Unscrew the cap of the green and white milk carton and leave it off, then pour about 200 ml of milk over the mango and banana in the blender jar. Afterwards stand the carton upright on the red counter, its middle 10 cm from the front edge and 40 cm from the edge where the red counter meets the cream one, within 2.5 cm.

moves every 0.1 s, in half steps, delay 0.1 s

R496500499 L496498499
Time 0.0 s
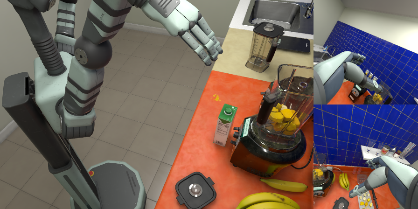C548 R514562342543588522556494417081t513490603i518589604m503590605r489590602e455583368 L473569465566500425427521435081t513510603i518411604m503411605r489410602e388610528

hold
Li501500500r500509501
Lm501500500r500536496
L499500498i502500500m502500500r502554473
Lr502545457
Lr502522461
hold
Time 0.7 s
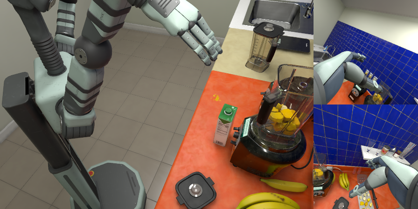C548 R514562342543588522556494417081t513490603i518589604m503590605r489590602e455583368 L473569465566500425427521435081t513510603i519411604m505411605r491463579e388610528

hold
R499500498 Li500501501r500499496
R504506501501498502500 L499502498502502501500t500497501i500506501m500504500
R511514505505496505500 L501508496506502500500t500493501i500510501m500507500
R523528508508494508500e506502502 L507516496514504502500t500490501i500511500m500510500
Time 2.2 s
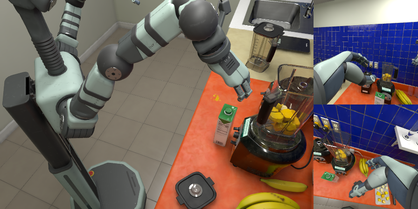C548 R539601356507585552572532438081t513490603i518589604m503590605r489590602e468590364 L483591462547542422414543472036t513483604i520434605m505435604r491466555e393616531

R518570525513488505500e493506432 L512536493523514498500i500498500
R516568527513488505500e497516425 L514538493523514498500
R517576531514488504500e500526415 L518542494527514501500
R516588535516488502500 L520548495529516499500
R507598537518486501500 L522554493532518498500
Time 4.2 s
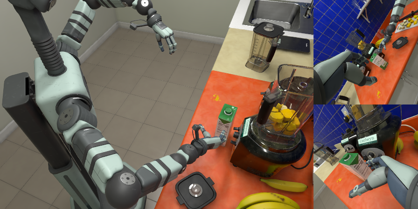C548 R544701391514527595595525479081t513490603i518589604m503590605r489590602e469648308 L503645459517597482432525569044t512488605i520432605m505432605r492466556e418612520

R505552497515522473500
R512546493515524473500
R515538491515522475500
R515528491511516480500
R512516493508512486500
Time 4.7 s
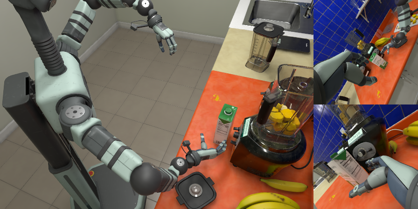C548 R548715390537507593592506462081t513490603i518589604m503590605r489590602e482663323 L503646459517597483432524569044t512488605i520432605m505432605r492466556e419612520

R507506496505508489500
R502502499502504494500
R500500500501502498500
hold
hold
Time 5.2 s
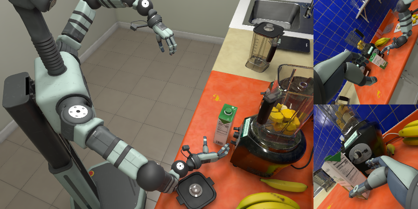C548 R551717389543500590590500457081t513490603i518589604m503590605r489590602e484670328 L503646459517597483432524569044t512488605i520432605m505432605r492466556e418612520

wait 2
R498496501 L496498501
R496496501
R496496501
L495498503
hold
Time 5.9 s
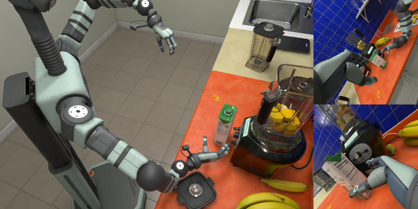C548 R550717389543500590590500457081t513490603i518589604m503590605r489590602e484670328 L503646459517597483432524569044t512488605i520432605m505432605r492466556e418612520

hold
R501498504t500503501i500497501m500497500r500497500 L496500499500502500500
R508498508i500498501m500499500r500495500 L498502499502506501500
R516496517t500511503i500494502m500497501 L500508500502510501500
R524496527t500502500i500497500m500498500r500499500 L499512502502514501500
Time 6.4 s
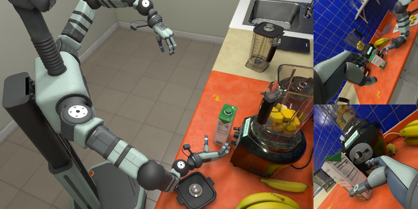C548 R552717390543500590590500457081t513492604i518587605m503588605r490586602e484670329 L503646459516597483434523572044t512488605i520432605m505432605r492466556e419611519

R529498539t500505501i500497501r500499500 L499514502504520501500
R530496545500498500500t500513502i500494501m500496500 L499516502506526502500
R526498544t500499500i500502499m500499500 L500520500508528502500
R520498540t500504501i500501500m500498500 L500522500508530502500
R514498533t500491498i500505499m500501500 L501520498506530500500
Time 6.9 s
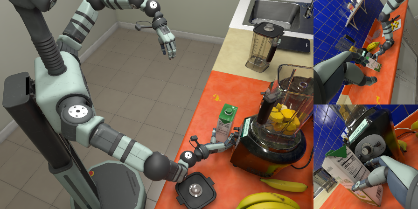C548 R560717401542500591591500458070t513500606i518581606m503584606r490585602e488671336 L504651459511598485452518586044t512488605i520432605m505432605r492466556e423612517

R512498526t500494498 L500518500506526502500
R508498523 L500514500506522502500
R504498516 L500510500504518501500
R501498511t500499500 L498508499502512501500
R500496506 L498504501
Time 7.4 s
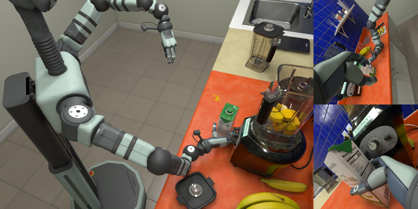C548 R563717407542500591591500458079t513494604i518585606m503585606r490585602e490672342 L504656459507599488472514595044t512488605i520432605m505432605r492466556e429611511

L496502501500502500500
R498498501 L496500501
Rt500501500
Rt501500500i500501500m500499500r500498500
Ri500498500m500496500r500495500
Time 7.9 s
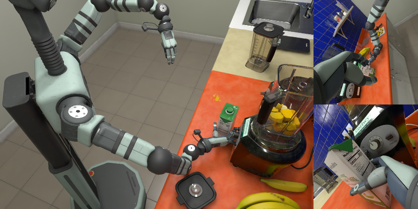C548 R564717408542500591591500458079t512493604i518585606m503585606r490585602e490672342 L504656459507599488473514595044t512488605i520432605m505432605r492466556e429611511

Rt500499500i500498500
Rm500496500r500495500
Ri500501499m500496500r500495500
Ri500507498m500496500r500495500
Rm500496500r500495500
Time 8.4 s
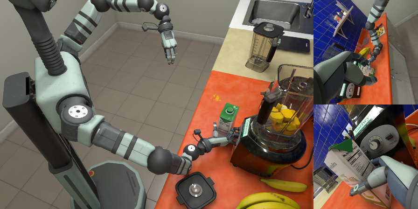C548 R564717407542500591591500458075t513492604i517580607m503579606r490577602e490672342 L504656459507599488473514595044t512488605i520432605m505432605r492466556e429611511

Rm500495500r500495500
Rm500495500r500499500
Rm500495499
Rt500502501m500500499r500502500
Rt500513502i500496501m500498499r500501500
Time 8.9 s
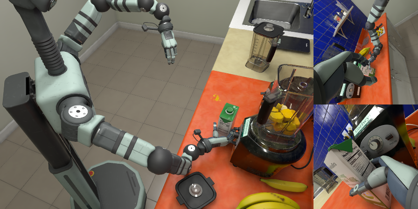C548 R564717407543500591591500457075t513492604i517585605m504574605r490575602e490672342 L504656459507599488473514595044t512488605i520432605m505432605r492466556e429611511

Rt500523503i500490502m500495500r500499500
Rt501528502i500487503m500491500r500497500
Rm500489499r500495500
Rt500518500i500491501m500488498r500493500
hold
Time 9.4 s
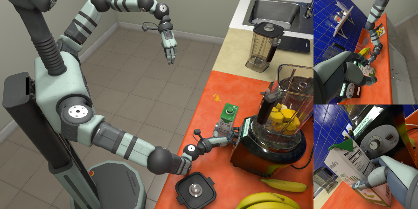C548 R564717407542500591591500458058t513506606i517578607m503575605r490575602e490672342 L504656459507599488473514595044t512488605i520432605m505432605r492466556e429611511

Rm500488498
Ri500495501r500495500
hold
R496496501 L498500501500502500500
R493494502 L498502501502504501500
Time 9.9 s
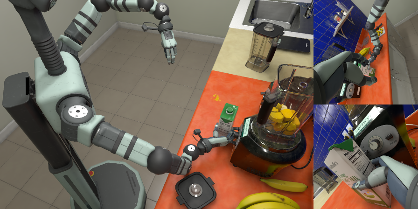C548 R564717407542500591591500458057t513506606i517578607m503574605r489574602e490672342 L504656459507599488474514595044t512488605i520432605m505432605r492466556e429611511

R488490507 L498504499502508499500
R481484509 L498506499502510499500
R472478511e499494489 L496510501504514501500
R467474516 L496514501504518501500
R457474524501496498500 L498512499504520501500
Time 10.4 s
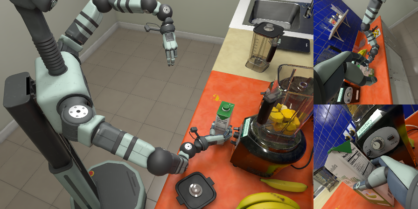C548 R560715409543500590590500457057t511506606i517577607m503574605r489574602e490671340 L505658459505599490482511598044t512488605i520432605m505432605r492466556e431611508

R451470530501494498500 L498514501504520501500
R450478532502492501500 L498512501504516501500
R457484528502492499500t505515500 L496510501502512501500
R470492521501494498500 L496506501502508499500
R480494513
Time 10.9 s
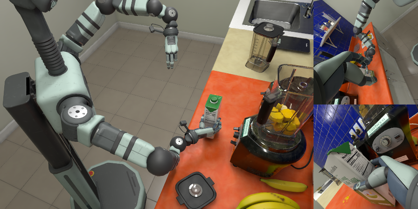C548 R549711416538500593593500462057t510506606i517577608m502574605r489575602e490669339 L506662459503600492498508600044t512488605i520432605m505432605r492466556e436611503

L496500501500502500500
hold
R496496501501498498500
hold
Rt506516501i499494501
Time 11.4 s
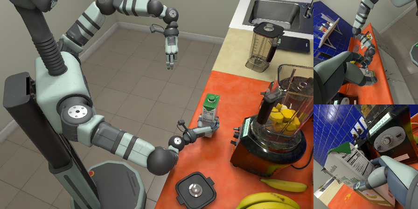C548 R546711418536500593593500464057t510506606i517576608m502573605r489574602e490669340 L506663459503600493500507600044t512488605i520432605m505432605r492466556e436611502

hold
hold
R496494501 L494498500
hold
Rt502516500m502489499r501496500 L493498502
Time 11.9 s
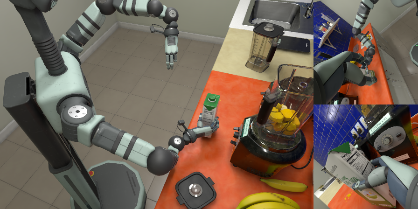C548 R546711418536500593593500464057t513505606i516577608m502573605r489574602e490669340 L506663459503600493500507600044t512488605i520432605m505432605r492466556e436611502

R496494501
hold
hold
R496496501502500501500
R496498501504500499500
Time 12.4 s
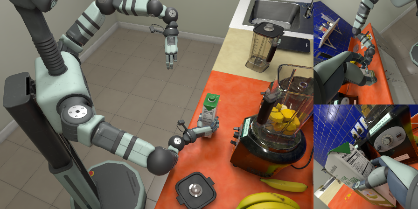C548 R546710418536500593593500464057t513506606i516577608m502573606r489574602e490669340 L505663459503600493500507600044t512488605i520432605m505432605r492466556e436611502

R496504501509500498500
R496508501511500497500
R496512501513500497500t501515500 L496498501
R496514501516500496500
R496512501513500497500
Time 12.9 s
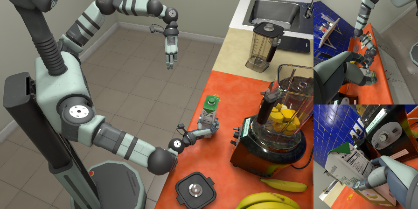C548 R546713418536491593593502464057t512505606i517577608m502573606r489574602e490674343 L505662459503600493500507600044t512488605i520432605m505432605r492466556e436611502

R496510501509500498500
R496504501
R496502501t502511500i500496500m501492499r501497500
Rt500504500i500499500m500497500r500499500
Rt499500500i500501500m500501500r500501500
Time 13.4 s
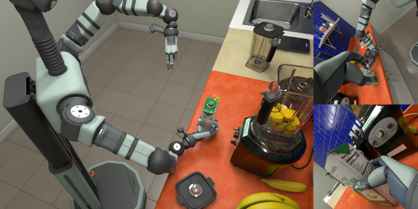C548 R546716417536485592593503464056t512505606i517575608m502573606r489574602e488679346 L505662459503600493500507600044t512488605i520432605m505432605r492466556e436611502

Rt499499500
Ri500501500r500501500
Rt500500501m501500500
Rt500500501r500501500
R496498501498500499500t500497500i500499500m500504500r500505500
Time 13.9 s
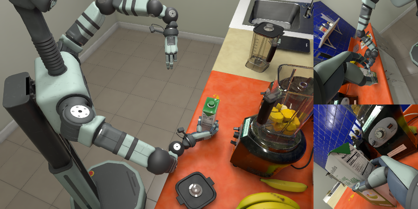C548 R546716417536485592593503464064t511501606i517579607m502576606r488577602e488679346 L505662459503600493500507600044t512488605i520432605m505432605r492466556e436611502

R498496501496500499500t501493498i501505499m500510499r501510500
R499490504494500500500t502491498i501508498m501515499r501511500
R497484503491498502500t502490497i501510497m501511499
R497482505489498501500t501494499i501509497m501505500r500505500
R498482506487498503500t500498499i501505498r500502500
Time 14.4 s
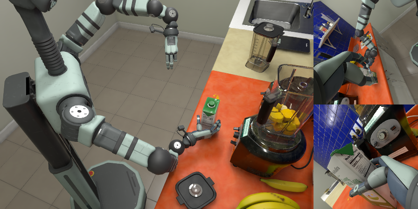C548 R546714418535491593594501465081t512490603i517588605m503590605r489589602e489676344 L505662459503600493500507600044t512488605i520432605m505432605r492466556e436611502

R499484504489498503500i500501500m500499500
R499486504491498502500
R499490504492498500500i500498501
R497492503
hold
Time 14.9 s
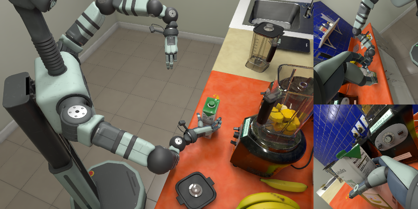C548 R547711419534499594594500466081t512489603i518589604m503589605r489590602e490670341 L505662459503600493500507600044t512488605i520432605m505432605r492466556e436611502

R498496501500500500500
Rt500504502m500498500r500498500
Rt500507502m500495500r500495500
Rm500495500
Rm500495500r500496500
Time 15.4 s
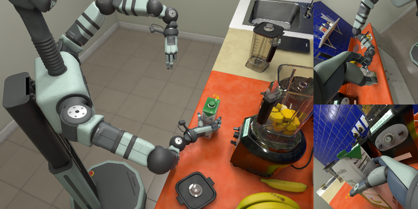C548 R547711419534499594594500466081t512492604i518589604m503588605r489588602e490669341 L505662459503600493500507600044t512488605i520432605m505432605r492466556e436611502

Rm500495500r500496500
Rm500495500r500495500
Rt501496499m500495500
Rm500495500r500495500
Rm500495500r500495500
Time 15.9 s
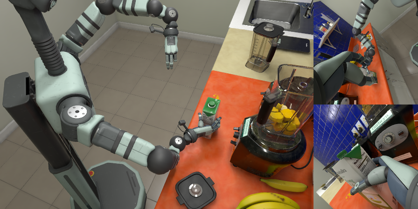C548 R547711419534499594594500466077t512495605i518589604m503580605r489581602e491669341 L505662459503600493500507600044t512488605i520432605m505432605r492466556e436611502

Rt500498500m500495500r500495500
Rt499505502i500497501m500499500r500500499
Rt500516503i500492503m500497500r500502500
Rt500526503i499486504m500495500r500502500
Rt501526502i499487503m500493500
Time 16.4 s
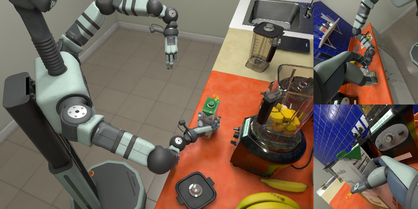C548 R547711419534499594594500466071t513497605i518586605m504576605r489577602e491669341 L505662459503600493500507600044t512488605i520432605m505432605r492466556e436611502

Rt501522499i500490502m500491499r500499500
R498498501m500490499r500498500
Rt500518499
Ri500492501m500490499
hold
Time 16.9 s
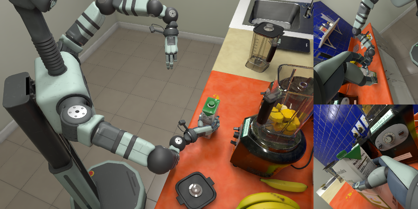C548 R547711419534499594594500466058t513506606i518579607m503574605r489576602e491669341 L505662459503600493500507600044t512488605i520432605m505432605r492466556e436611502

hold
R496496501i500497501
R493494502
R491488504
R488482507
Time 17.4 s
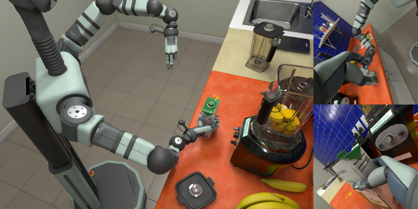C548 R546711419534500594594500466057t512507606i518578607m503574605r489576602e490669341 L505662459503600493500507600044t512488605i520432605m505432605r492466556e436611502

R485478511500498500500
R480474513500496500500
R474474520501494498500t505517500
R468476527501492498500
R467482531500492500500t507517500i499495501
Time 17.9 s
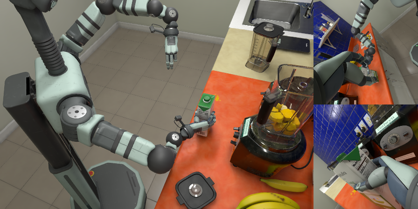C548 R541706423531500595595500469057t509506606i518578607m502574605r489576602e491666340 L505662459503600493500507600044t512488605i520432605m505432605r492466556e436611502

R470486527500492500500
R478492521
R484492512501496498500
hold
hold
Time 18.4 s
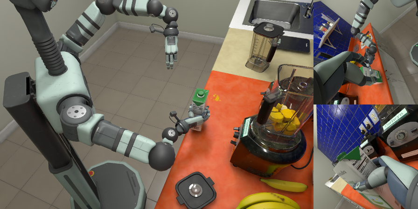C548 R536705428526500597597500474058t511506606i517579607m502574605r489576602e492666342 L505662459503600493500507600044t512488605i520432605m505432605r492466556e436611502

hold
R496496501
hold
R492494506502500501500 L496500501500502500500
R485494511502498501500 L496502501502504501500
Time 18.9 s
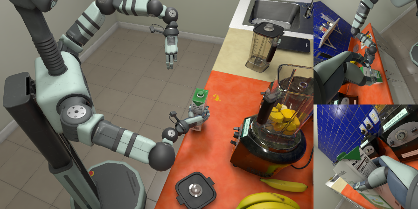C548 R536705428525500597597500475058t511506606i517579607m502574605r489576602e492666342 L505662459503600493500507600044t512488605i520432605m505432605r492466556e436611502

R474492520502494501500 L496504501502506501500
R465492530502492499500e501510511 L496508499502510499500
R454490542502488499500 L496514499502514499500
R446488550504486499500 L498516501504516501500
R438486556504484499500 L499518502504518501500
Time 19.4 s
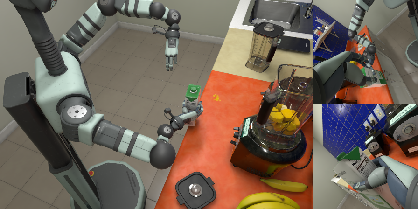C548 R529704435519499598598500481058t511506606i517579607m502574605r489576602e492668345 L506665459502600495508505600044t512488605i520432605m505432605r492466556e438611499

R435488557504484501500 L500520500504520501500
R438488556504484501500 L498518499504520501500
R443488551504484499500 L498516499504518501500
R450490543502486499500 L498512499504516501500
R460492533502490499500i499495501m502492500 L496510499504512501500
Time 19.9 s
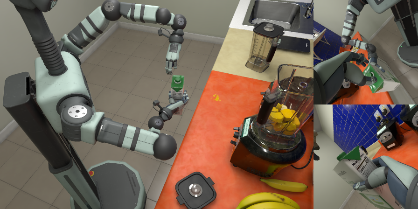C548 R511701451503495600600501497058t511506606i517579607m502574605r489576602e494671354 L507670459500600498527501596044t512488605i520432605m505432605r492466556e444613492

R474492522502494501500 L496506499
R482492512502496501500 L496504499500504500500
R490494506
hold
hold
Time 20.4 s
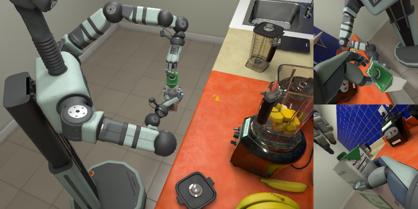C548 R506700456499494600600501501058t511506606i516579607m503574606r489576602e494672358 L507672459499600500533500595044t512488605i520432605m505432605r492466556e445614489

hold
hold
hold
R496496499
hold
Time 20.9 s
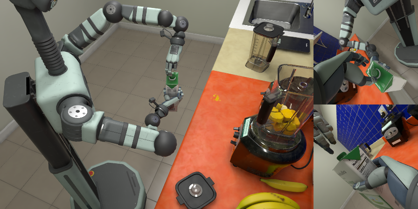C548 R506700455499494600600501501058t511506606i516579607m503574606r489576602e494672358 L507672459500600500532500595044t512488605i520432605m505432605r492466556e445614489

hold
L496500501
Ri500496501 L496504501
L496512499
L499516498
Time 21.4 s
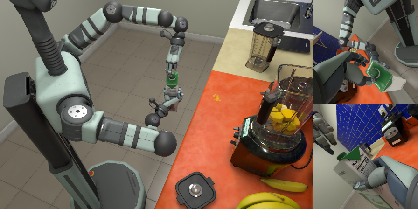C548 R506700455499494600600501501058t511506606i516579607m503574606r489576602e494672358 L507673459500600500532500595044t512488605i520432605m505432605r492466556e445615489

L499522498
L499526496
L499524498
L497518497
L496512499501500498500
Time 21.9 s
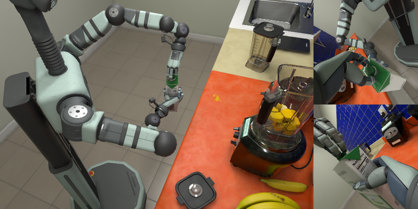C548 R506701455499494600600501501058t511506606i516579607m503574606r489576602e494672358 L508679458499600500532500595044t512488605i520432605m505432605r492466556e447618489

L496506499
hold
hold
Lt500496500i500503500m500504500
Lt500494500i500505500m500505500
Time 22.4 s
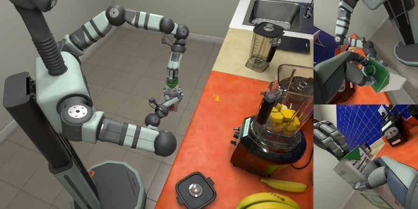C548 R506700455499494600600501501058t511506606i516579607m503574606r489576602e494672358 L508681458500600500532500595043t512488605i520432605m505432605r492466556e447618489

Lm500505500
Lt500495500i500505500m500505500
Lt500495500i500505500m500505500
Lt500495500m500505500
Lt500495500i500504500m500505500
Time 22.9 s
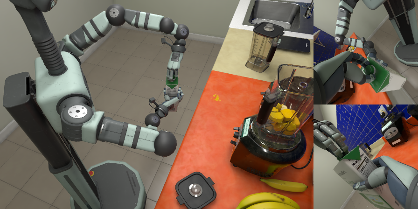C548 R506700455499494600600501501058t511506606i516579607m503574606r489576602e494672358 L508681458500600500532500595028t512481605i520440605m505440605r492466556e447618489

Lt500494499i500504500m500505500
Rt505518500i501497501m500492500 Lt500499499i500504500m500505500
Li500505500m500500499
Lt501491498i500502499m500503498
Lt502477493i499507498m500508497r500500498
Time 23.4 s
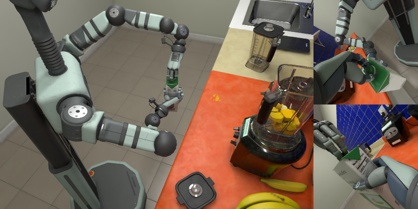C548 R506700455499494600600501501058t511507606i517580607m502575606r489576602e494672358 L508681458500600500532500595023t512480605i520445605m505444605r492466556e447618489

Ri500496501m502490499 Lt504466486i498513495m499514494
Lt504466484i498515494m499516493r500500497
L494498498500480500500i498516494m500517492
L494498498500444500500t504468485r500500498
L494498500500416500500r500500498e462506581
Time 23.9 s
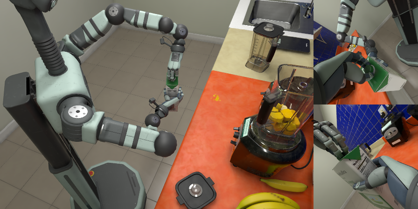C548 R506701455499493600600501501059t511506606i517581607m503574606r489576602e494672358 L508681458500600500527500596018t512475604i520444605m504444605r492466553e446618491

L494496500501402498500r500500498
L496498501501394498500
L496496499500392500500t506467484r500500498
L497496497500392500500
L499498496501394498500
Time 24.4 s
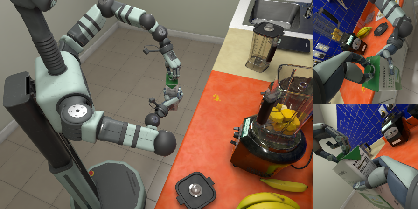C548 R506700456499493600600501501059t511506606i517580607m503574606r489576602e494672358 L508681459499600500431499572019t511476604i520445605m507444605r492466550e434619511

L499500496501394498500t507467484r500499498e512478468
L499500498500394500500
L501500498500392500500
L501500498502392501500
L499500498502398501500r500499499e537464365
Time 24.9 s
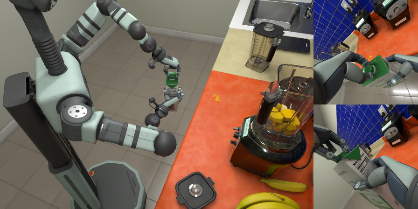C548 R506701455499494600600501501058t512506606i517580607m503574606r489576602e494672358 L508681458500600499402499479019t513476604i520445605m507445605r492465548e438611500

L497502497502404501500e522464355
L496500499502428501500e512480383
L498498501502466499500
hold
L497500505500498500500
